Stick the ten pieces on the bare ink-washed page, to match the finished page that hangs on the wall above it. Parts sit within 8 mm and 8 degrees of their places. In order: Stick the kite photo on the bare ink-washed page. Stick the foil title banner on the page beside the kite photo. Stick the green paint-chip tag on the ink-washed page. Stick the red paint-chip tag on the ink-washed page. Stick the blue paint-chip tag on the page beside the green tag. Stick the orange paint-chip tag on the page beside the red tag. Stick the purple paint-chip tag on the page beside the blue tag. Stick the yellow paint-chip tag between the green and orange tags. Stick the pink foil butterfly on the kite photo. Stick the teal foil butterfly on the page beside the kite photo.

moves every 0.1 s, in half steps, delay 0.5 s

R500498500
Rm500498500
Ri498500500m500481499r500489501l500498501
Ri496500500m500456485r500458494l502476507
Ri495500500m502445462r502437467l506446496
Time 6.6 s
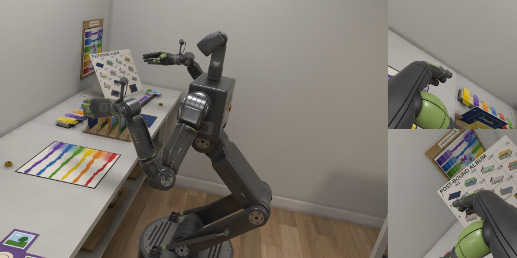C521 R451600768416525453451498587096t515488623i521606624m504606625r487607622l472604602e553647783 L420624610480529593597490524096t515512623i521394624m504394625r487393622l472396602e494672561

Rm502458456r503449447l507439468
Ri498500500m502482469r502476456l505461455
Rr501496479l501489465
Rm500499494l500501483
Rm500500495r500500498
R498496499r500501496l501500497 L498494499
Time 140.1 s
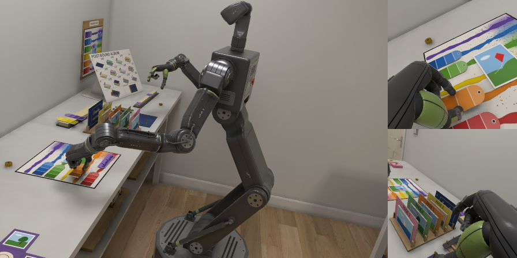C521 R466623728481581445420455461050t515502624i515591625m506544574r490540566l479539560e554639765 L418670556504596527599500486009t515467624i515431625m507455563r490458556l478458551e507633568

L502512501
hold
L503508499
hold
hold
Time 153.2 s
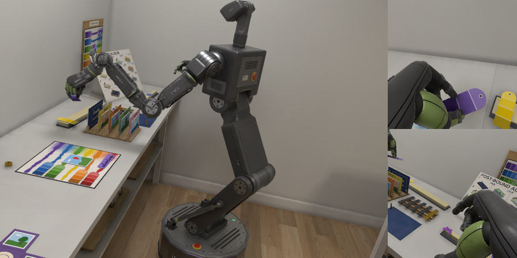C521 R499623792464581455411455491050t515502624i515591625m506544574r490540566l479539560e595639797 L381634653485596523584500555012t514472625i515437626m507455563r490457556l478458551e471630640

B482554501
B481556500
B481556500
B482553500
B484547501
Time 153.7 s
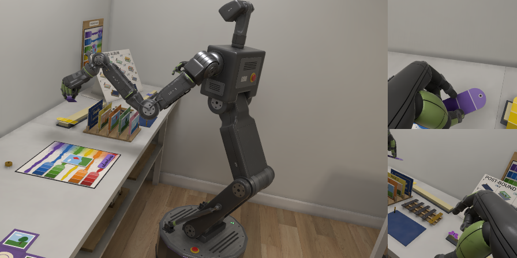C521 R494623779464581454411455491050t515502624i515591625m506544574r490540566l479539560e589639781 L377633640484596523584500555011t514472625i515437626m507455563r490457556l478458552e466630624

B487538500
B490529500
B494518500
hold
hold
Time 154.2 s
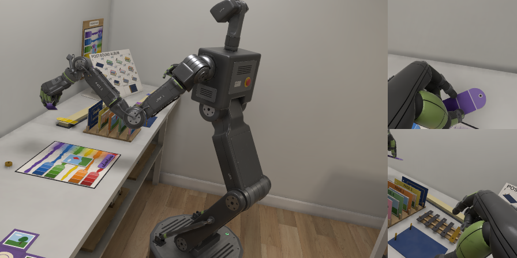C521 R484623752464582455411455490050t515502624i515591625m506544574r490540566l479539560e580639757 L367634612485596523584500555011t514472625i515437626m507455563r490457556l478458552e457630600

hold
hold
hold
hold
hold
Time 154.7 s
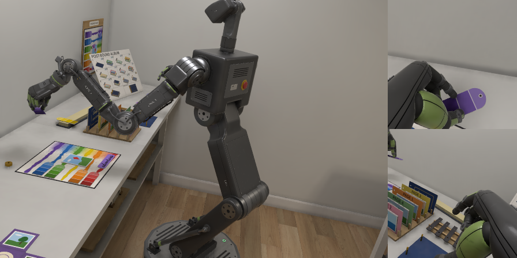C521 R479623738464582455411455490050t515502624i515591625m506544574r490540566l479539560e576639744 L362634598484596524584500555011t514472625i515437626m507455563r490457556l478458552e452630587

hold
hold
L513500463500514500500
R503498499 L521506422500528500500
L525516403499534502500t501490497i502511497
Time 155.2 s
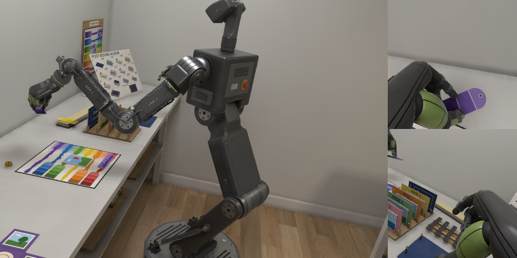C521 R479623739464582455411455490050t515502624i515591625m506544574r490540566l479539560e576639744 L362634599485596523584500555011t514472625i515437626m507455563r490457556l478458552e452630587

L523528409499536502500t501488497i502512496
L519540419499536502500t501486496i502514495l501500500
L518550427499536502500t502484496i502516495
L515564438499536502500t502483495i503517494l500500499
L514576447499536502500t502481494i503519493
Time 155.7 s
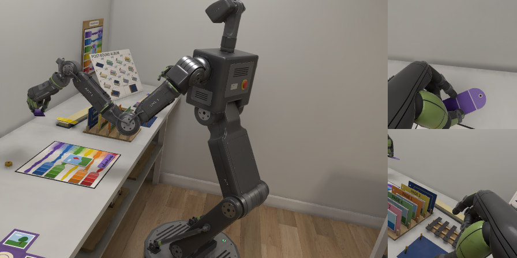C521 R479623739464581454411455490050t515502624i515591625m506544574r490540566l479539560e576639744 L364634592487596525589500546011t514472625i515437626m507455563r490457556l478458552e455630582

L512584457500534500500
L508586467499532502500
L505578479499526502500m500500499
L503558492497518501500
L503530499497510501500
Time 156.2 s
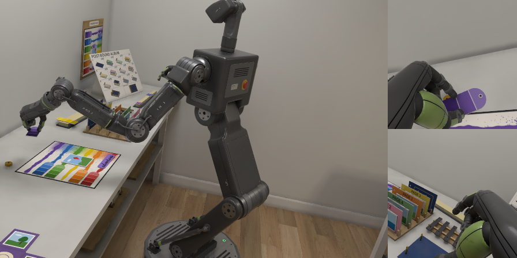C521 R480623739464581455411455490050t515502624i515591625m506544574r490540566l479539560e576639744 L369650569497596528599500511011t515472625i515437626m507455563r490457556l478458551e465630569

Lt502483495i503516495
Lt501489497i502511497
L503496499t501490498i501509498
L503500499m499500501
L503512499500502500500i501510497l501500501
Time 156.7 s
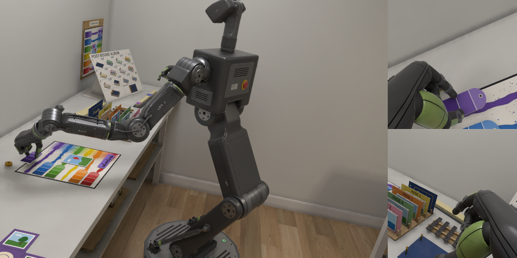C521 R479623739464581455411455490050t515502624i515591625m506544574r490540566l479539560e575639744 L371670563504596528599500487011t514472625i515437626m507455562r490457556l478458551e463628569

L504524498500504500500r500500501
L504526498
L503522499
L502518501
L503514499
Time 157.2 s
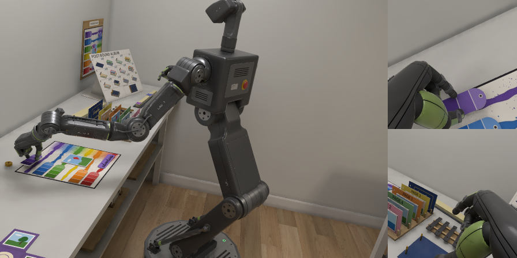C521 R480623739464581455411455490050t515502624i515591625m506544574r490540566l479539560e576639744 L371670563504596527599500487011t515472625i515437626m507455562r490457556l478458551e463629569

hold
Lt501489497i502511497
L502506501t501487496i502513496r500500499
Lt501485496i502515496l500500499
Li502515495
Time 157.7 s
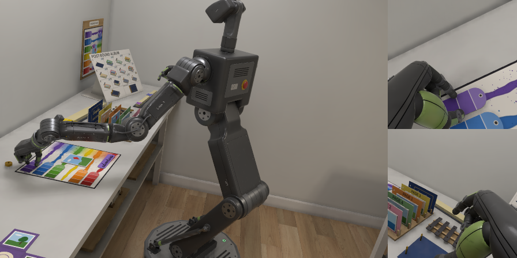C521 R480623739464581455411455490050t515502624i515591625m506544574r490540566l479539560e576639744 L371677562504596527599500485011t515472625i515437626m506455563r490457557l478458552e462629570

Lt500489497i501510497m500500502r500501502l501501501
L504504501t500497499i500500499m500501503r500502506l501501502
Lt499503499i499493499m500501509r500502508l501503506
Lt499505500i499492500m500501508r500501504l501502507
Lt499506500i499492500r500500502l500501505
Li500497500m500500503r500500502l500500503
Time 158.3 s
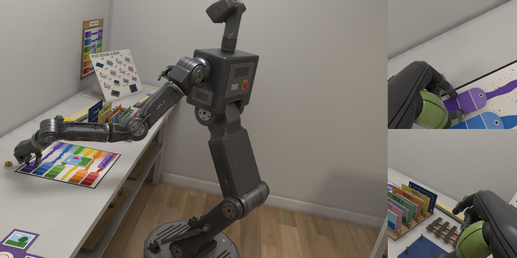C521 R480623739464581455411455490050t515502624i515591625m506544574r490540566l479539560e575639744 L371677562504596527599500485011t515473625i516438626m506455563r490457556l478458551e462628570

L503502502t499506501m500500502
Lt499506501r500500502
Lt499506501
L506500502t499506501
L506490502
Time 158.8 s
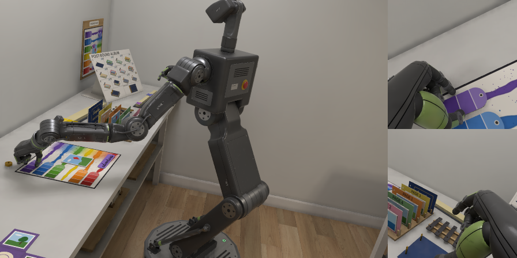C521 R480623739464581455411455490050t515502624i515591625m506544574r490540566l479539560e575639744 L371677562504596527599500485016t516474624i515429625m506456573r490459564l479461559e462628570

L507480500t499506501
L514480500499500497500t500501500
L523488499500500493500t500497499
L523498499500500493500
L517504497t500497500
L510512500
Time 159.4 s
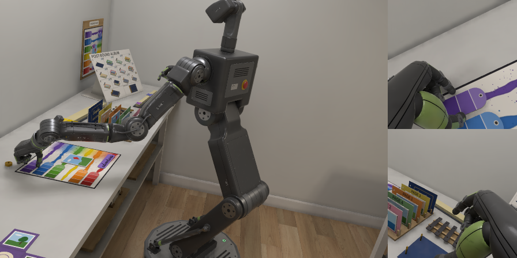C521 R479623739464581455411455490050t515502624i515591625m506544574r490540566l479539560e575639744 L371676562504596527599500485022t515480625i515429625m506457574r490459565l479461559e463629569

L504514501
hold
L504506501
hold
hold
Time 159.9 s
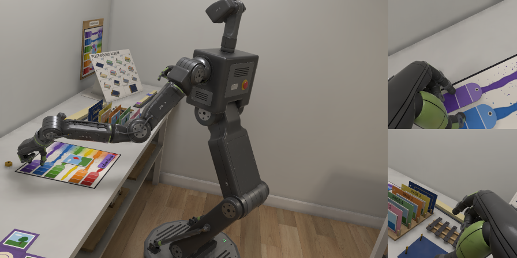C521 R480623739464581455411455490050t515502624i515591625m506544574r490540566l479539560e576639744 L375675562508596527599496485020t515478624i515429625m506457574r490459565l479461559e465630568

L504490501499500504500i499500501
L505474503500498507500
L502450511503486507500
L500436524503474502500
L498428549503466499500
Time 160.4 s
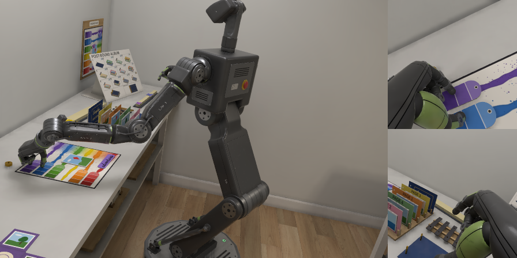C521 R480623739464581455411455490050t515502624i515591625m506544574r490540566l479539560e575639744 L376676562507596527599496485019t515477625i516430625m506457574r490459565l479461559e465630568

L494432573501464498500
L489442587503464499500
L487452595503466499500e485522555
L485462601503468499500
L486470602503470499500
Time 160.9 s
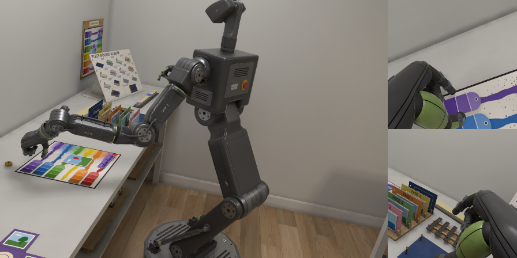C521 R480623739464581455411455490050t515502624i515591625m506544574r490540566l479539560e576639744 L375664567499596529600500502019t515477625i515429626m506457574r490459565l479461559e470634570

L487478605503472499500
L485482604502474501500
L484488605502476501500
L486492606502476501500
L490494604501476498500
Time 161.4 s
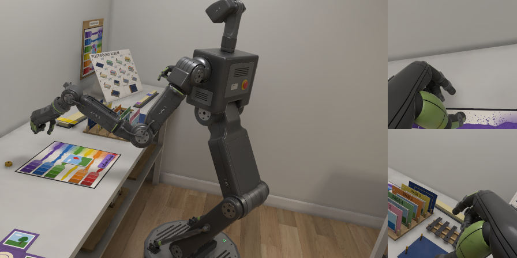C521 R479623739464582455411455490050t515502624i515591625m506544574r490540566l479539560e575639744 L371653593490595528595500532019t515477625i515429626m506457574r490459565l479461559e467640584

L495496608501476498500
L502500608502476501500
L509504608502472501500
L515508607502470501500
L514510608502468501500e490480565
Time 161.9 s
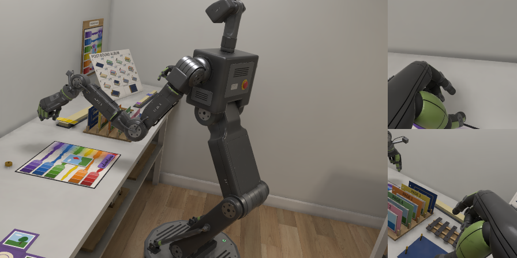C521 R480623739464581455411455490050t515502624i515591625m506544574r490540566l479539560e576639744 L366650621483595526585500553019t515477625i515429626m506457574r490459565l479461559e460641604

L513516605500464500500e476470549
L512522600500460500500e480462566
L512532593503456499500e489456587
L510536584504456501500
L509538562502458501500
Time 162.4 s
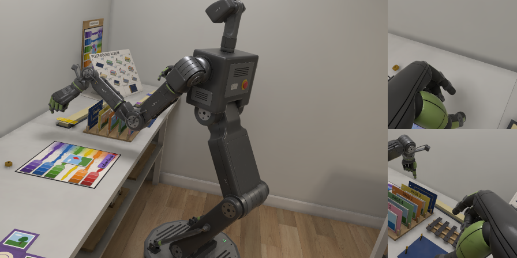C521 R480623739464581455411455490050t515502624i515591625m506544574r490540566l479539560e576639744 L368651651476595522568500573019t515477625i515429626m506457574r490459565l479461559e459638626

L507536539502464501500
L506524516502478501500
hold
hold
L501498496500500500500
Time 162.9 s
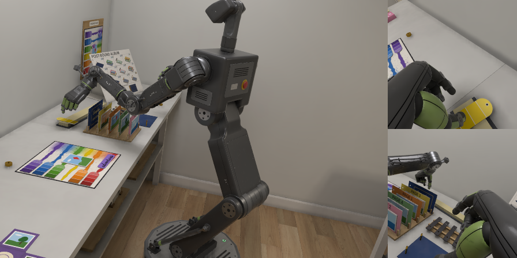C521 R480623739464581455411455490050t515502624i515591625m506544574r490540566l479539560e576639744 L370659672469594513538500592019t515477625i515429626m506457574r490459565l479461559e456629642

hold
hold
hold
L502498497
L499506497
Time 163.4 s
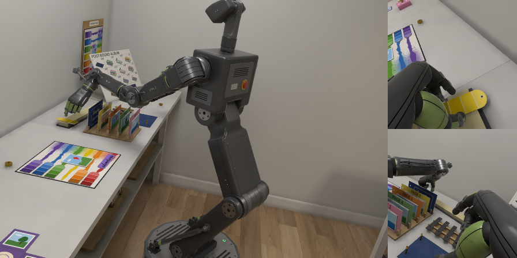C521 R480623739464581455411455490050t515502624i515591625m506544574r490540566l479539560e576639744 L371663676467594509525500597019t515477625i515429626m506457574r490459565l479461559e454622649

L492522497503502499500
L491530496
L494528494
L499520494
L502514494
L503508492
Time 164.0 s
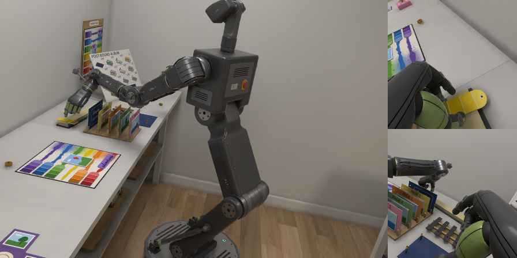C521 R480623739464581455411455490050t515502624i515591625m506544574r490540566l479539560e576639744 L370665676467594509526499597019t515477625i515429626m506457574r490459565l479461559e454621649

hold
Li500499500
hold
L504504498i500498500
L503502499t500494500i500505500
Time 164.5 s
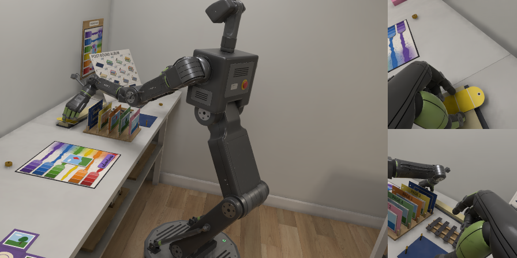C521 R480623739464581455411455490050t515502624i515591625m506544574r490540566l479539560e576639744 L369670675467594510526499596019t515477625i515430626m506457574r490459565l479461559e453621649

L503498499
Lt500494500
L503498499t500494500i500507500
Lt500495500i500507500
L503498499t500499500i500505500
Lt501493498i501508497m500500499
Lt501486496i502515495m500500497r500500497l500500498
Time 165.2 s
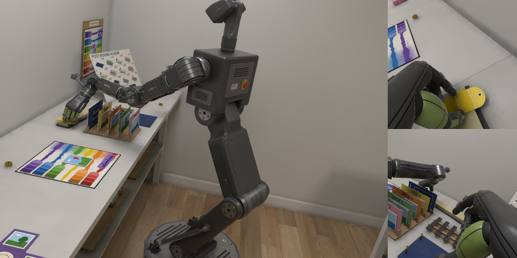C521 R480623739464581455411455490050t515502624i515591625m506544574r490540566l479539560e576639744 L369670675467594510526499597012t515472625i515434626m506456574r490459565l479461559e453621649

Lt502481494i503520493l501500497
Li503520493m500500497r500500497
Lm500500497r500500497l501499497
Lm500500497
Lm500500497r500500497l500500498
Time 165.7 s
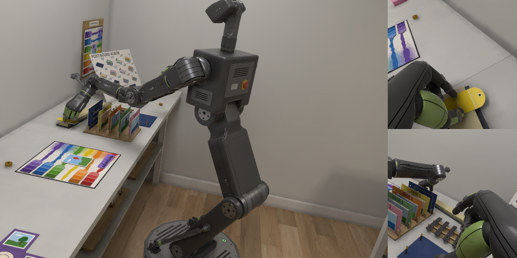C521 R480623739464581455411455490050t515502624i515591625m506544574r490540566l479539560e576639744 L369670675467594510526499596010t515470625i515435626m506456573r490459565l479461559e453621649

L503496499m500500497r500500497l500500498
L503490499
L503482499m500500497r500499497l500499498
L501472498t501486496i502514496m500500497l500499498
L500464490500508500500t500491497i501510497
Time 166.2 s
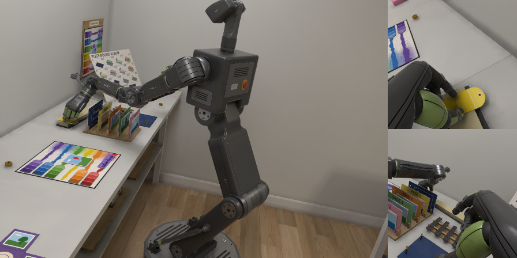C521 R480623739464581455411455490050t515502624i515591625m506544574r490540566l479539560e576639744 L369670675467594510526499596009t515470625i515435626m506456569r490459561l479460555e453621649

L501454477500522500500t501491497m500499498r499499499l500499499
L509452455497536501500m500499499
L514450432499542502500
L515454414499542502500t501488497i502511497r500499500e515558399
L517460403499540502500t501486496i502513496e511546387
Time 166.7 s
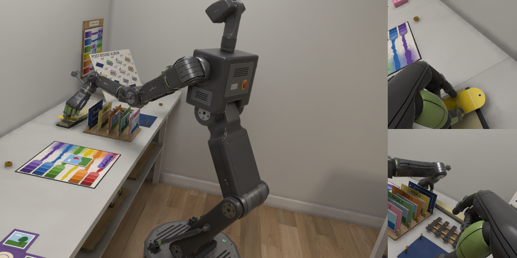C521 R480623739464581455411455491050t515502624i515591625m506544574r490540566l479539560e576639744 L369665675467594511528499596010t515470625i515436626m506456564r490459557l479459552e454622648

L521470398500538500500t501485496i502515496
L520478395502536501500t501483495i502516495
L520482395501532503500t502481494i503518494
L522486396499528502500t502480494i503519493
L524488398500526500500
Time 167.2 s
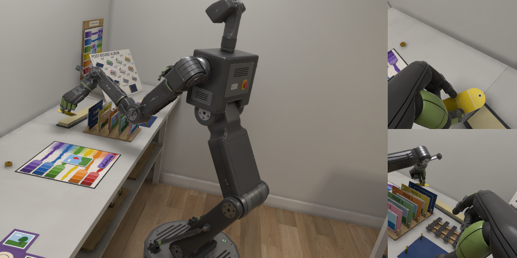C521 R480623739464581455411455490050t515502624i515591625m506544574r490540566l479539560e576639744 L373654657473594520560500580011t515471625i515436626m507455563r490457556l478459551e459638626

L525492396500526500500t502483495i503516494
L528496398500524500500t501484495i502514495
L536498401500520500500t502483495i503516495e547498413
L539500403500520500500t502481494i503518494
L541502404499520502500t502480494
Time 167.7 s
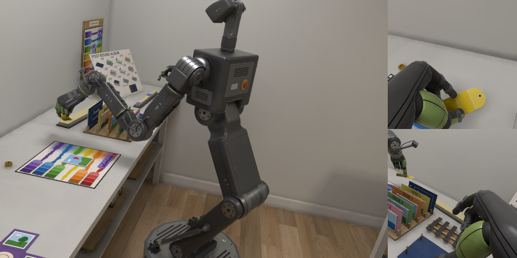C521 R480623739464581455411455490050t515502624i515591625m506544574r490540566l479539560e576639744 L378650629480594528580500560011t515471625i515437626m507455563r490457556l478459551e466644599

L541504404499522502500
L541508404500522500500
L539512403500524500500
L539516403500524500500
L540520406500526500500
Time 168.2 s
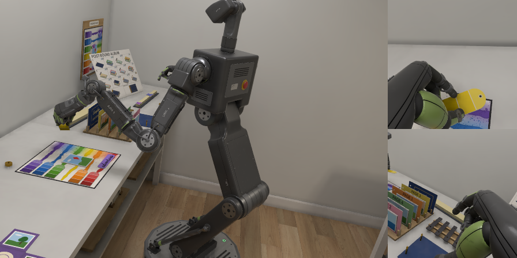C521 R480623739464581455411455490050t515502624i515591625m506544574r490540566l479539560e575639744 L387651602486594531591500542011t515471625i516436626m507455563r490457556l478459551e480643577

L538526408500530500500
L535534413499534502500
L533544419499536502500
L525550435499536502500
L516550458499534502500
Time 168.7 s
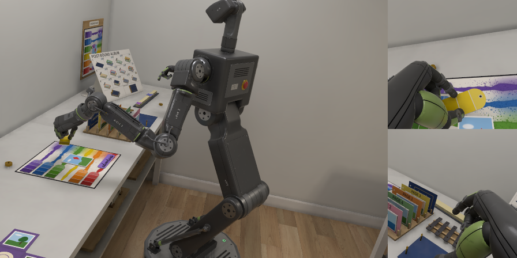C521 R480623739464581455411455490050t515502624i515591625m506544574r490540566l479539560e575639744 L396654579492594534597500523011t515471625i516436626m507455563r490457556l478459551e492640565

L509538480499524502500
L504516493500512500500
L502500501t502483495i502516495
Lt501488497i501511497m500500499r500499499
Lt501490497i500509497
